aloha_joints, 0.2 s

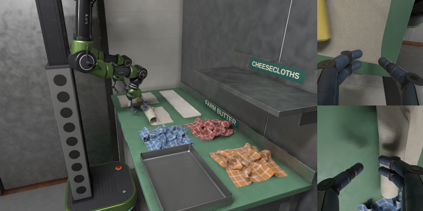R joints -25 -18 96 11 -99 26, 294 -116 857, 28 -1 -96, 96 -3 28, 27, tips 0 -21 144, 12 23 146, -12 22 146. L joints 21 -20 95 -13 -109 -21, 238 302 851, 6 0 -100, -100 0 -6, 29, tips 0 24 146, 12 -22 147, -12 -23 147. Torso joints 827. Base. Camera 36 -1312 1393, 28 88 -39, 95 -31 -1
[0.364, -0.344, 1.652, -0.222, -1.909, -0.370, 0.23, 0.000, 0.024, 0.146, 0.012, -0.022, 0.147, -0.012, -0.023, 0.147, -0.441, -0.321, 1.674, 0.188, -1.726, 0.461, 0.21, 0.000, -0.021, 0.144, 0.012, 0.023, 0.146, -0.012, 0.022, 0.146, 0.827, 0.000, 0.000, 0.000]

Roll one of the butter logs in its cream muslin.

[0.364, -0.344, 1.653, -0.222, -1.909, -0.370, 0.23, 0.000, 0.024, 0.146, 0.012, -0.022, 0.147, -0.012, -0.022, 0.147, -0.443, -0.318, 1.662, 0.188, -1.719, 0.462, 0.20, 0.000, -0.021, 0.145, 0.012, 0.022, 0.146, -0.012, 0.022, 0.146, 0.827, 0.000, 0.000, 0.000]
